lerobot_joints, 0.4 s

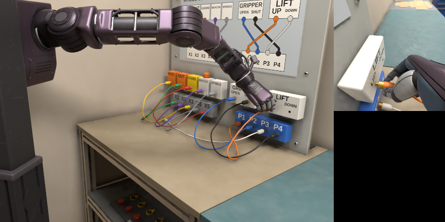R joints -41 96 10 69 59 -57 158, 354 -716 148, 53 -34 -78, -72 -66 -21, 1, tips 8 30 104, 15 51 106, 5 38 53, -9 36 47, -19 35 43. Torso joints 739. Base. Camera -653 -627 408, 93 25 -28, 26 -97 1
{"j1.pos": -41.2, "j2.pos": 96.5, "j3.pos": 10.2, "j4.pos": 69.5, "j5.pos": 58.5, "j6.pos": -57.0, "j7.pos": 157.8, "grip.pos": 2, "thumb_x.pos": 8.2, "thumb_y.pos": 30.1, "thumb_z.pos": 103.7, "index_x.pos": 14.5, "index_y.pos": 50.6, "index_z.pos": 106.1, "middle_x.pos": 5.4, "middle_y.pos": 37.5, "middle_z.pos": 52.7, "ring_x.pos": -8.9, "ring_y.pos": 36.3, "ring_z.pos": 47.3, "little_x.pos": -18.8, "little_y.pos": 35.3, "little_z.pos": 42.8, "t1.pos": 738.6, "forward.pos": 0.0, "left.pos": 0.0, "turn_left.pos": 0.0}

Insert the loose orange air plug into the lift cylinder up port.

{"j1.pos": -44.8, "j2.pos": 98.7, "j3.pos": 11.1, "j4.pos": 67.8, "j5.pos": 61.3, "j6.pos": -54.7, "j7.pos": 158.1, "grip.pos": 0, "thumb_x.pos": 16.2, "thumb_y.pos": 49.1, "thumb_z.pos": 96.7, "index_x.pos": 17.5, "index_y.pos": 27.7, "index_z.pos": 96.2, "middle_x.pos": 5.3, "middle_y.pos": 37.6, "middle_z.pos": 53.3, "ring_x.pos": -9.1, "ring_y.pos": 36.4, "ring_z.pos": 47.2, "little_x.pos": -18.6, "little_y.pos": 35.4, "little_z.pos": 42.6, "t1.pos": 738.6, "forward.pos": 0.1, "left.pos": -0.1, "turn_left.pos": 0.0}
